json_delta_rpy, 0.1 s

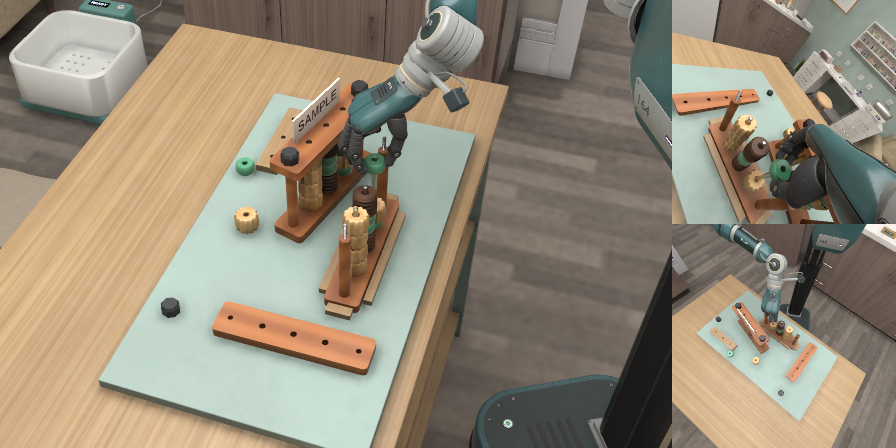R 422 -185 177, 0 0 -100, 100 1 0, 26, tips 15 25 125, 24 66 125, 5 67 125, -10 43 56, -22 41 51. Base. Camera 671 771 1064, -13 -68 -72, -98 20 0

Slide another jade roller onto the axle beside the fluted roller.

{"arm": {"position": {"x": -0.5, "y": 0.2, "z": -9.2}, "grip": 0.12}}
